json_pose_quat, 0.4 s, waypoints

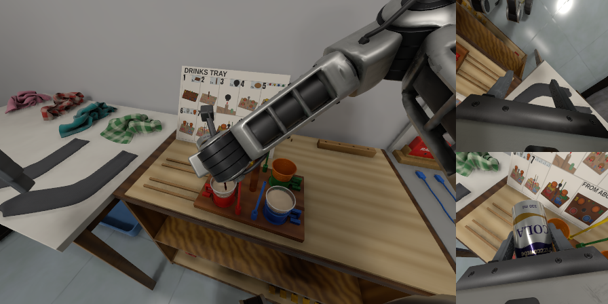R 452 -52 148, 76 0 -65, 22 -94 26, 64. L 345 300 243, 0 0 -100, 0 100 0, 75. Base. Head -13 41. Camera 122 -18 445, 73 -16 -66, -22 -98 0
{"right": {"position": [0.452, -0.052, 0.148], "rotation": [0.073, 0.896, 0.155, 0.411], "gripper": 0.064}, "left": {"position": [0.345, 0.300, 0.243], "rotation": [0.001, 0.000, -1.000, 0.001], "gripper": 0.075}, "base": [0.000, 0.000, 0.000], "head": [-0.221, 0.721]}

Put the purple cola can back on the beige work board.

{"right": {"position": [0.451, -0.053, 0.150], "rotation": [0.074, 0.887, 0.151, 0.430], "gripper": 0.058}}
